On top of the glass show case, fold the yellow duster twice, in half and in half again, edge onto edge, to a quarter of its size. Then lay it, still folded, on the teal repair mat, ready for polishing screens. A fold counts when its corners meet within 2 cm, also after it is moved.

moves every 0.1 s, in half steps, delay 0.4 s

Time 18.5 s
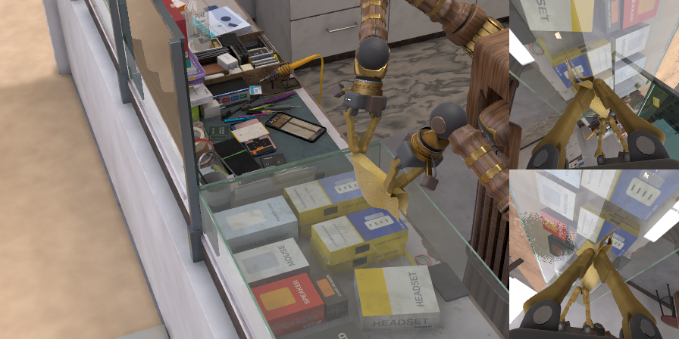C537 R544778632486589457587532538002e571713729 L558778600459589519413469462002e632763544

R515504519520500457500 L515502521519500459500e462488532
R512502512514498468500 L510500514513500470500
L507500507
hold
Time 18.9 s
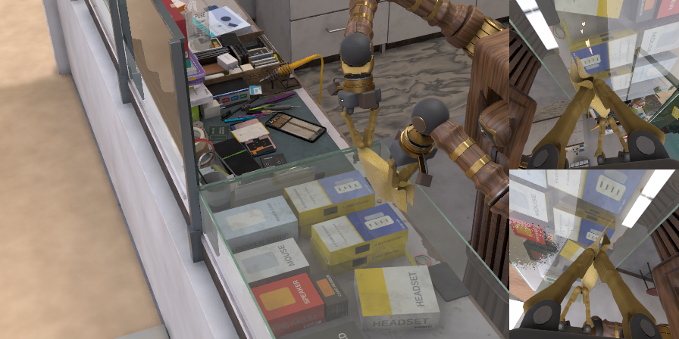C537 R547779638509594467592505540002e568718729 L562779605482594530408496460001e627759547

hold
hold
hold
hold
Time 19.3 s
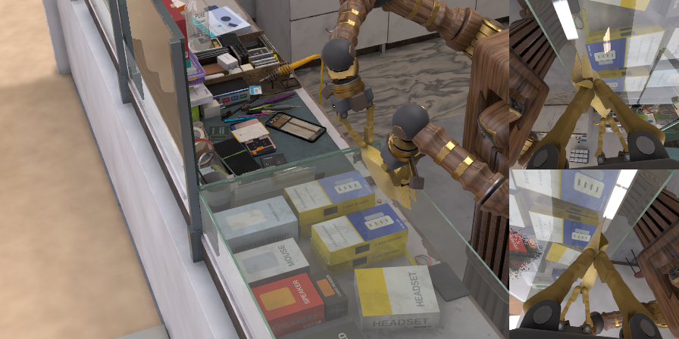C537 R549780640528593475590483540002e565723725 L563780607500593537410516460001e624757550

hold
hold
hold
hold
hold
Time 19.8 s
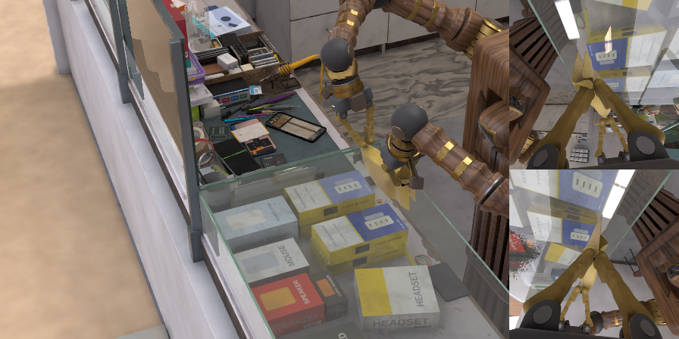C537 R549779640529592475590483540002e565723725 L563780607501593537410517461001e624757550

hold
R502500500 L502500500
R496510497503500496500 L494510497503500496500
R485520493505500493500 L485520493503500492500e476506520
R470526487 L470526487506500491500e471498526
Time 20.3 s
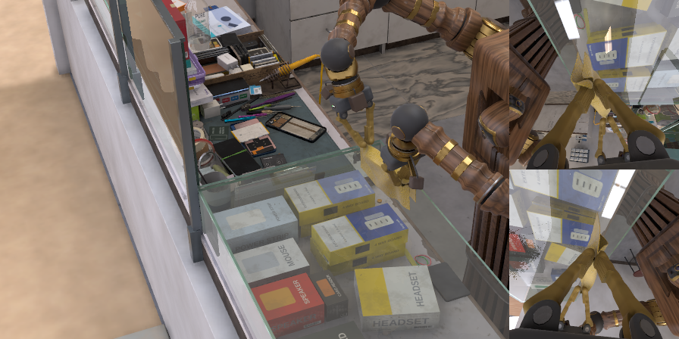C537 R549779640529593475590483540002e565723725 L563780607501593537410517460001e624757550

R455526480503500492500 L455524480
R445524477 L444520474503500496500
R440522474 L438518471
R438524471500502502500 L436522469498500502500
R438528471499502506500 L436528471497500506500
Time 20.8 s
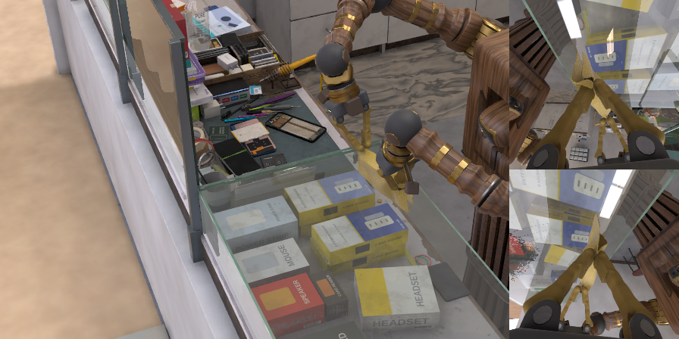C537 R547782639531592477590479540002e564725722 L561782606504592539410521461001e623757551

R442536474497500508500 L440536472497500508500
R445544477496500511500 L444544474494500511500e455516551
R451552479496500511500 L449550475494498511500e459524548
R456554484496500513500 L455554480494498513500
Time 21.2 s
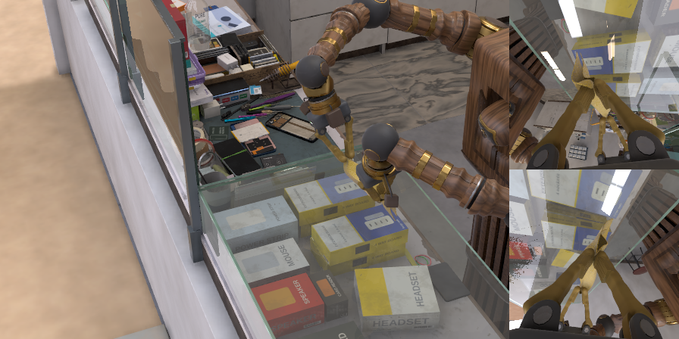C537 R536786634534591478589477539002e562731712 L551786602506591540411523461001e618756556

R464552488496500513500 L463550481494500513500
R473544489494500511500 L470544485494500511500
R487530496 L481528491
R498516500497500506500
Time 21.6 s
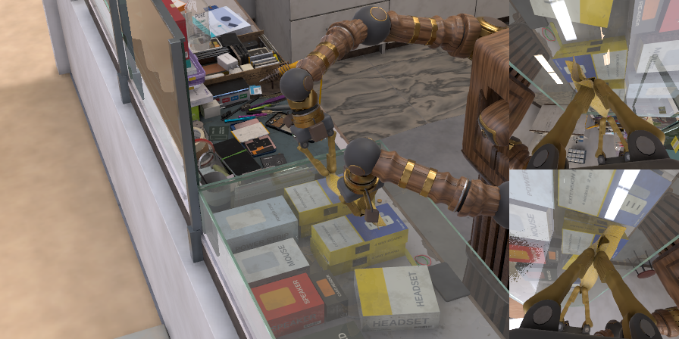C537 R526792630530592476590481540002e561737703 L540792597502592538410518461001e614757560

L502504500499500504500
hold
hold
hold
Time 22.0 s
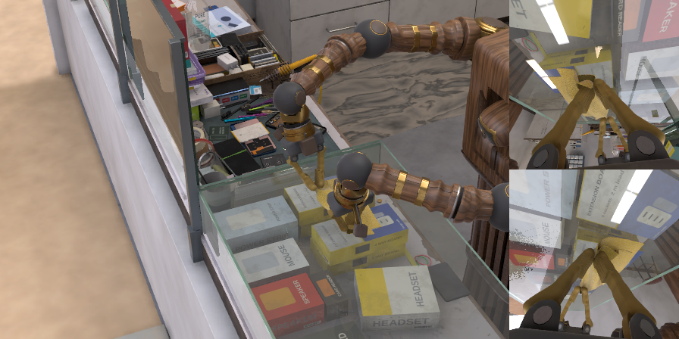C537 R520800627525593474591488540002e561743699 L534800595497593536409512460001e613760562

hold
R511500508
hold
L504500501
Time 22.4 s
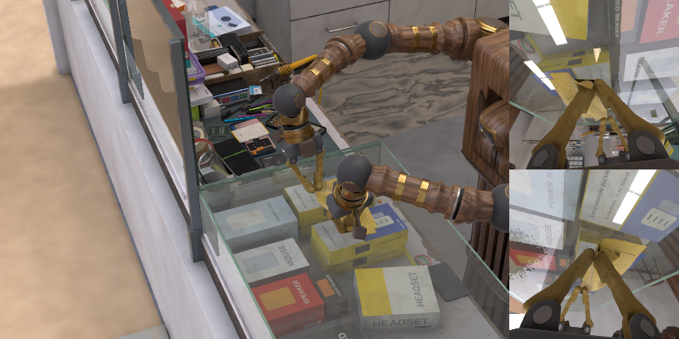C537 R519801627523593473591489540002e561743699 L534800594495593535409510460001e613760562

hold
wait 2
R510478504495500515500 L505478505494500513500
R512456500489502529500 L505456509487500528500
R514432502483502540500 L509434510481500539500e525484474
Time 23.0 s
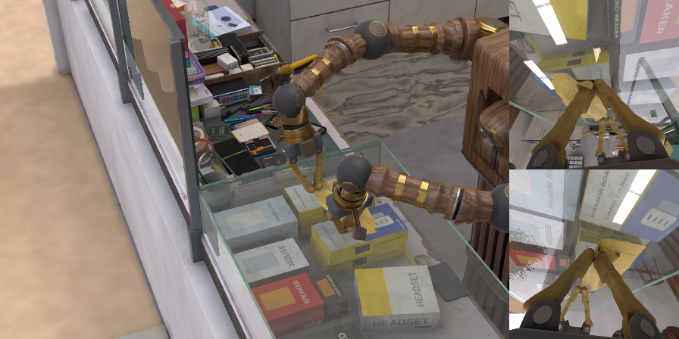C537 R519801627523593473591489540002e561743699 L533801594495593535409510460001e613760562

R516422503479500543500 L512422510480500543500e527482472
R515420505478500545500 L513420508480500543500e524482476
R513424504478500545500e511452553 L511424506480500543500
R510432504478500545500 L507432505480500545500
R504442501478498545500 L504442503480500545500
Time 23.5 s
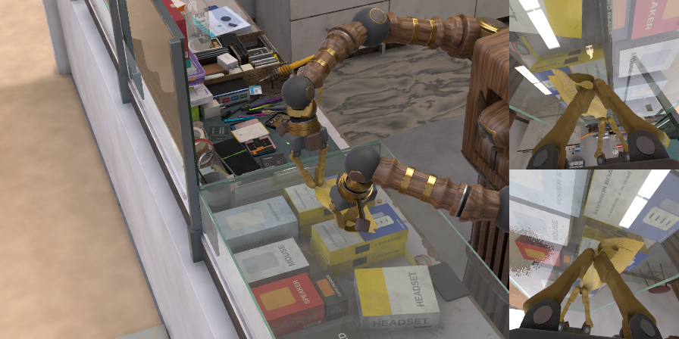C537 R520796627512594469592501540002e562735706 L533796595484594530408498460001e616758558

R496456497479498543500 L496456499480500545500
R494466497480500543500 L494466497480500543500e516508487
R491476494480500545500 L491478494480500545500e512522488
R489486492480500545500 L487486494480500545500
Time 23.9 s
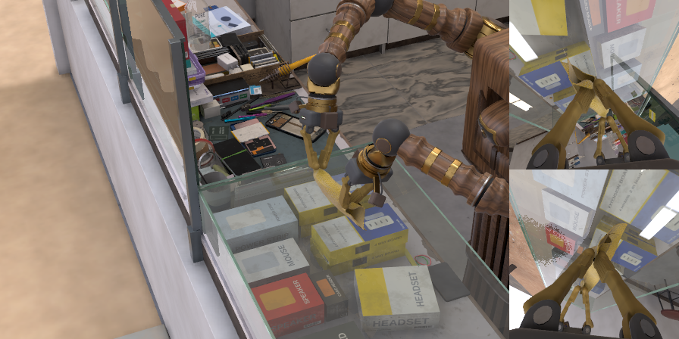C537 R521784627488590459588529538002e565723718 L535784596462590520412471462001e623754551

R487492492480500545500e523470469 L483492493480500545500
R489500494480500543500e523474459 L481496493480502543500
R491502494481498539500e503498468 L483496493483502542500
R491500492483496538500e471536493 L485496493483502540500
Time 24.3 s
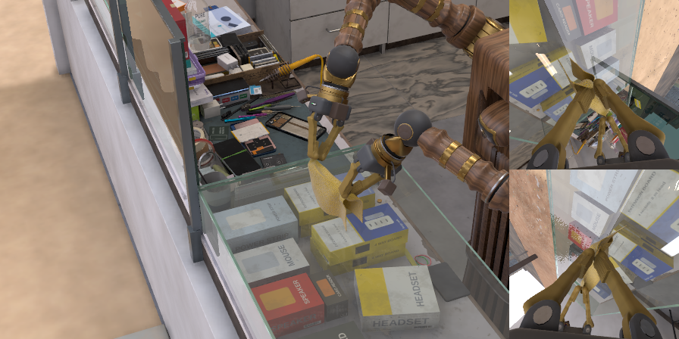C537 R520778626467580449578553534002e570715724 L533778595440580511423447466001e628753547

R489500492482498535500 L487496496483500538500
R485498493481498539500 L485496495481500539500
R481494491479500543500 L483496495481500541500
R481492491478500547500 L483496491480500543500
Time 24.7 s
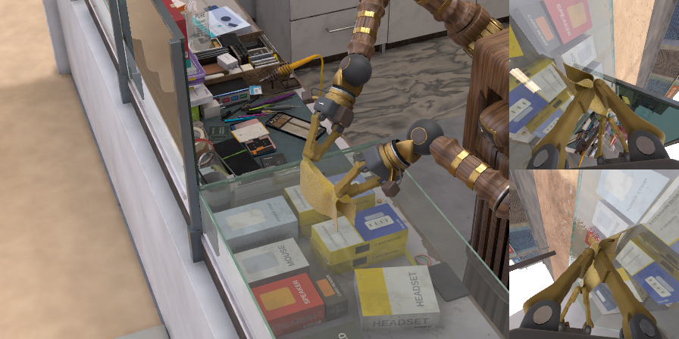C537 R516777625449564442562574527002e576708721 L530777593423563503438426473001e631757545

R483492493479500541500 L487496494483500540500
L492498497
R496494499
R502496500497500506500 L502496502497500506500
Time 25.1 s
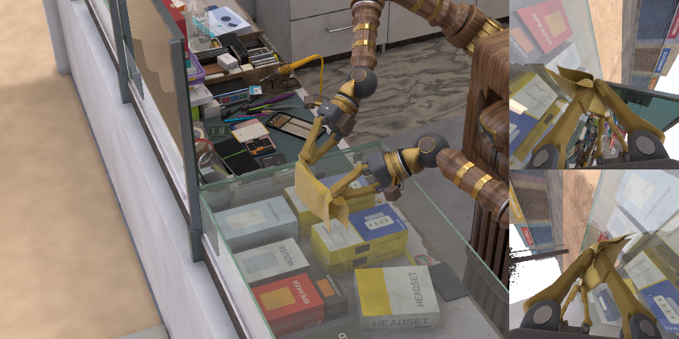C537 R514777624439547436545587521002e568719727 L527777592411545498456412481001e633761543

hold
hold
hold
hold
